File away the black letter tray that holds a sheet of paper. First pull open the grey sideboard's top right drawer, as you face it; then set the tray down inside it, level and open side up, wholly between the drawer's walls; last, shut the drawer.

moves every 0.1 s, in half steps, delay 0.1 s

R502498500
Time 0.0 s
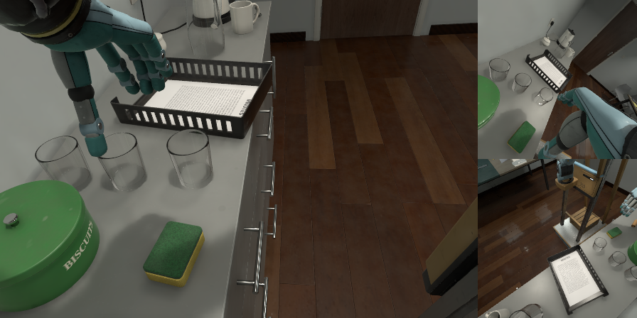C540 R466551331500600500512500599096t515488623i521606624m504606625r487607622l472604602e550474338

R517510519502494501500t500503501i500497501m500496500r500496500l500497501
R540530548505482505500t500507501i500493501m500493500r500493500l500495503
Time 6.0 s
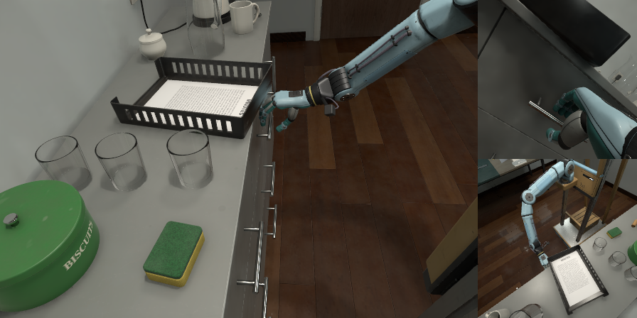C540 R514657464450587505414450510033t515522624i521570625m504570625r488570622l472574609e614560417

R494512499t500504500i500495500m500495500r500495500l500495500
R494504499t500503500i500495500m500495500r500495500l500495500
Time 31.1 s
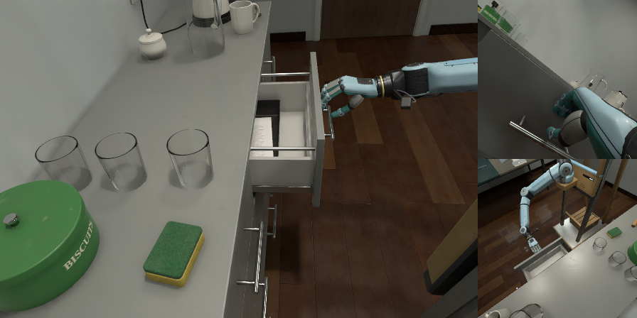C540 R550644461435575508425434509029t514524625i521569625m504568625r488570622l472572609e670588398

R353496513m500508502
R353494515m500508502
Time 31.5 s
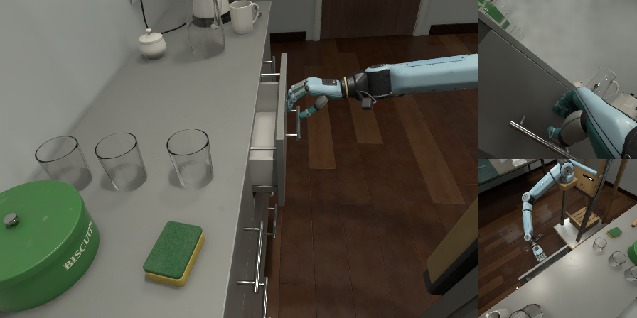C540 R527644464435575507425434509030t514524625i521569625m504570625r488570622l472572609e651590405

R409496508
R423496506
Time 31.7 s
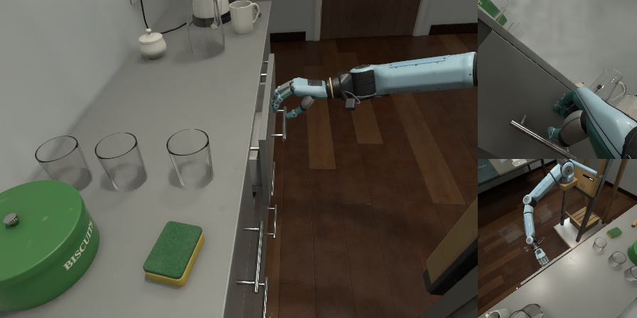C540 R519644465435575507425434509031t514524625i521569625m504571626r488570622l472572609e644591407

R439496504
R455494503m500504501
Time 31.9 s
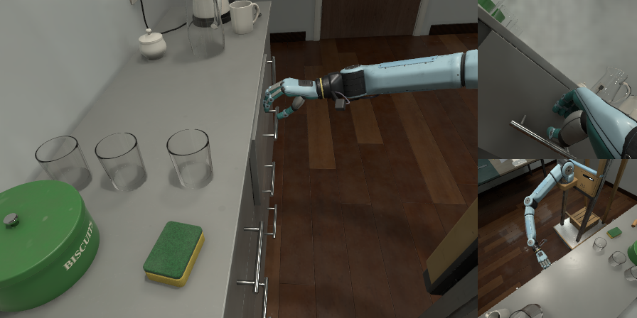C540 R514644465435575507425434509032t514524625i521569625m504574627r488570622l472572609e639591408

R472494503m500501500
R486496501m500498499
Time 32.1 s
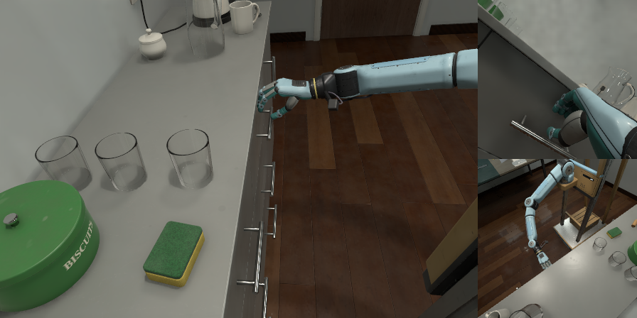C540 R511643465434575508425434509031t514524625i521569625m505570626r488570622l472572609e637591408

hold
hold
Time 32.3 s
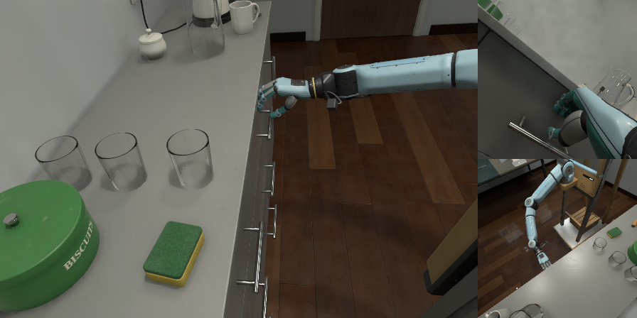C540 R511643466434575508426434509029t514524625i521569625m505567624r488570622l472572609e637591408

hold
R529490491m499505502
R562482483t501497500i500503500m499509502r500503500l500503500
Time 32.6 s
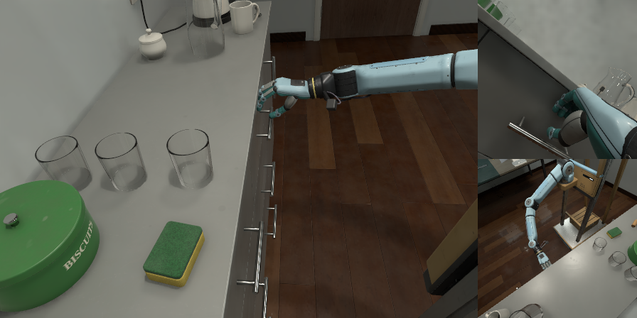C540 R511643466434575508426434509029t514524625i521569625m504567624r488570622l472572609e637591408

R592472480t501494500i500507500m499511501r500507500l500507500
R603468477t500491500i500510500m500509500r500509500l500509500
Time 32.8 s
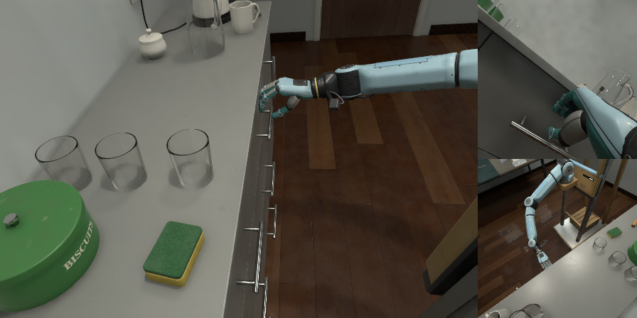C540 R516642464434575508425434509035t515523625i521571625m504573626r488572622l472573609e645589407

R603468475i500507500m500504499l500507500
R599470476
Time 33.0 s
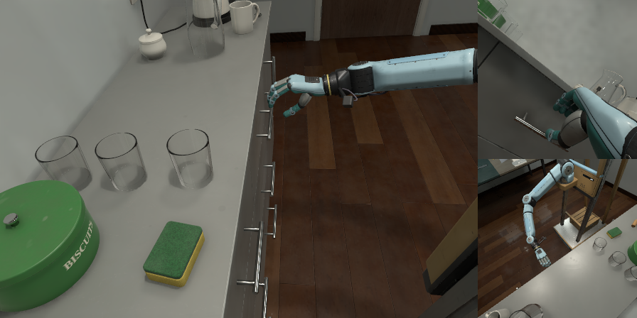C540 R525639462435575508425434509046t515517625i521577625m504579626r488578622l472580609e654587406

R570476481
hold
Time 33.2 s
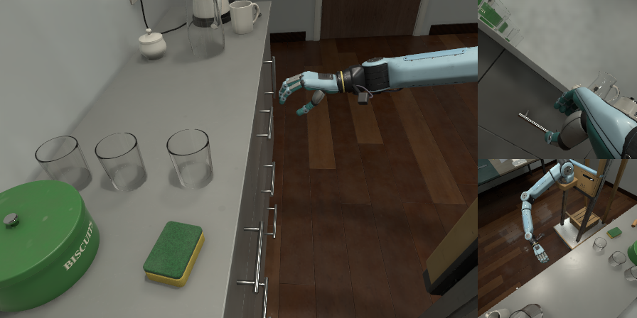C540 R533637461435575508425434509049t515515625i521579625m504579625r488579622l472582609e661585404

R511494495
hold
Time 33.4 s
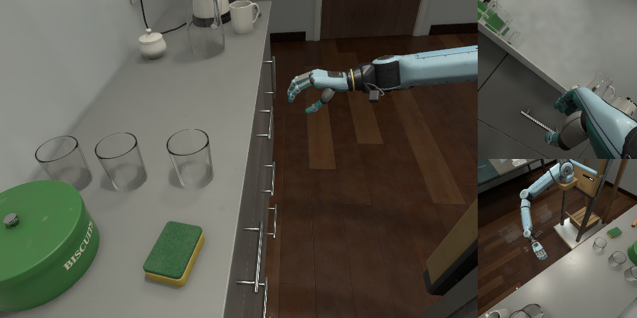C540 R536636460435575508425434509049t515515625i521579625m504579625r488579622l472582609e663585403

hold
hold
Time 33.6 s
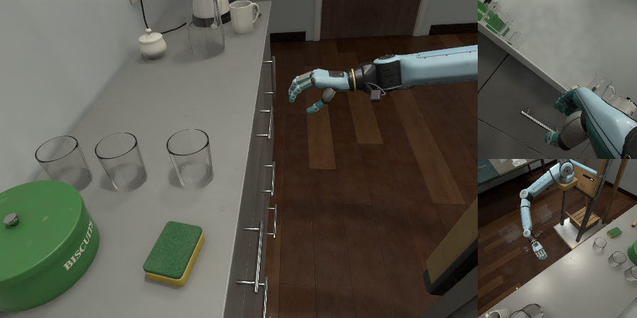C540 R536636460435575508425434509049t515515625i521579625m504579625r488579622l472582609e663585403

hold
R500498498
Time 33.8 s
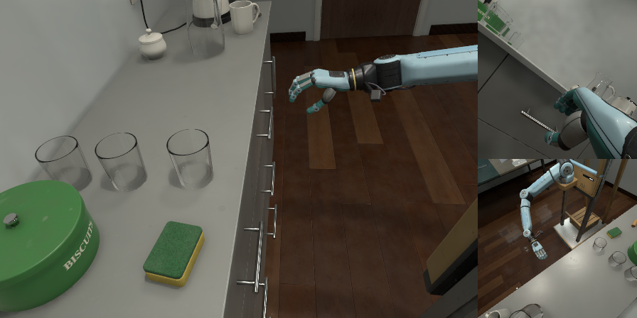C540 R536636460435575508425434509049t515515625i521579625m504579625r488579622l472582609e663585403

hold
hold
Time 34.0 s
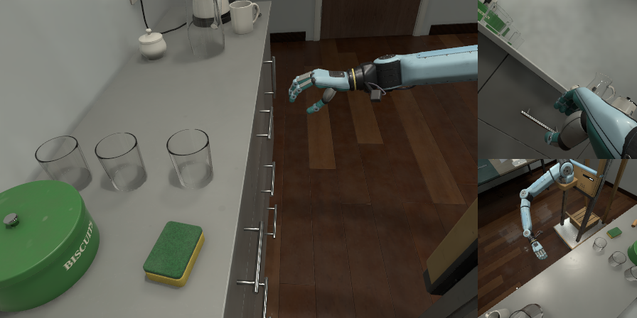C540 R536636460435575508425434509049t515515625i521579625m504579625r488579622l472582609e663585403

hold
hold
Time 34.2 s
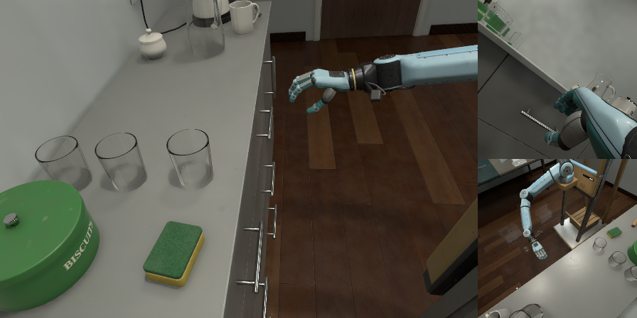C540 R536636460435575508425434509049t515515625i521579625m504579625r488579622l472582609e663585403

hold
